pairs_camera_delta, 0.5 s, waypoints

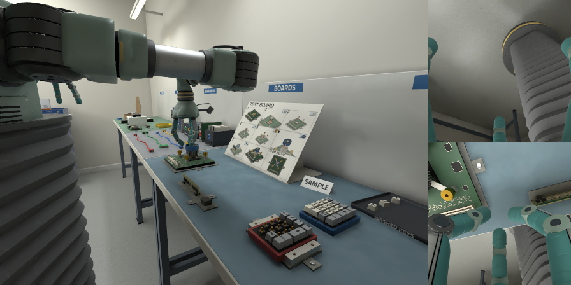R -99 -3 780, 1 98 22, -29 21 -93, 24, tips 0 -20 147, 17 10 146, -17 10 146. L -571 -151 756, 1 98 22, 100 0 -1, 142, tips 0 82 147, 71 -41 147, -71 -41 147. Base. Camera 300, -1 -97 -22

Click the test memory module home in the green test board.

R: position x=+1 y=+6 z=-25 rotation rx=-0.1 ry=-25.7 rz=-7.2 grip=+1 thumb thumb_x=+0 thumb_y=+0 thumb_z=+0 index index_x=+0 index_y=+0 index_z=+0 middle middle_x=+0 middle_y=+0 middle_z=+0 | L: position x=+0 y=+0 z=+1 rotation rx=-0.1 ry=+0.0 rz=+0.0 | base forward=+0 left=+0 turn_left=+0.0
